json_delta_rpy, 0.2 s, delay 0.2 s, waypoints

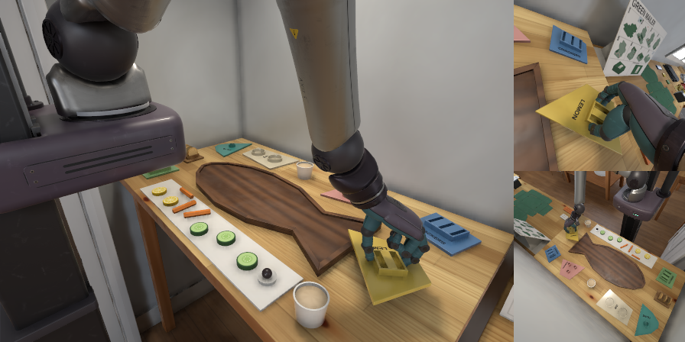R 386 -336 61, -2 1 -100, 69 -72 -2, 42, tips 15 19 124, 24 77 126, 6 77 125, -10 42 56, -22 42 51. Base. Camera -48 -497 413, 58 70 -40, 76 -65 -2

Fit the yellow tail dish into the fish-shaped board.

{"arm": {"position": {"x": 9.7, "y": 37.2, "z": 5.5}, "rotation": {"roll": 0.9, "pitch": 0.4, "yaw": 34.8}, "grip": 0.29, "thumb": {"thumb_x": 1.9, "thumb_y": 23.7, "thumb_z": -6.1}, "index": {"index_x": -1.2, "index_y": -12.5, "index_z": -2.1}, "middle": {"middle_x": -0.4, "middle_y": -13.6, "middle_z": -3.9}, "ring": {"ring_x": -0.1, "ring_y": 0.3, "ring_z": -0.1}, "little": {"little_x": 0.7, "little_y": -0.8, "little_z": 0.4}}, "base": {"forward": -0.7, "left": 0.1, "turn_left": 0.0}}
